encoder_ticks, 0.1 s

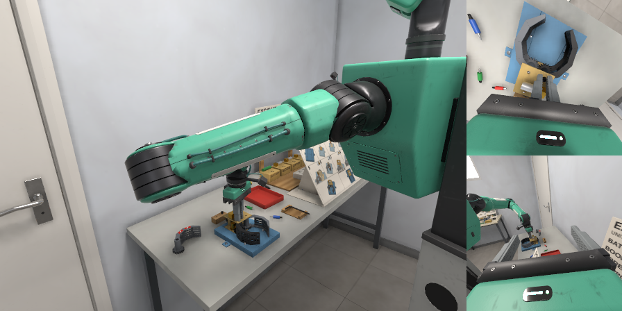R joints 51 45 -34 98 -44 66 -61, 582 -147 435, -7 100 -7, 100 7 5, 110. L joints 25 78 -53 131 -116 77 -95, 363 365 81, 0 -1 -100, -54 84 -1, 9. Torso joints 705. Base. Camera -344 689 546, 87 -39 -30, -42 -91 -5
2623,2559,1661,3168,1548,2797,1349,110,2335,2934,1444,3538,723,2923,964,9,705,0,0,2048

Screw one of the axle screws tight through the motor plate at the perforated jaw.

2623,2559,1661,3168,1548,2797,1349,110,2348,2940,1427,3539,724,2912,652,0,705,0,0,2048
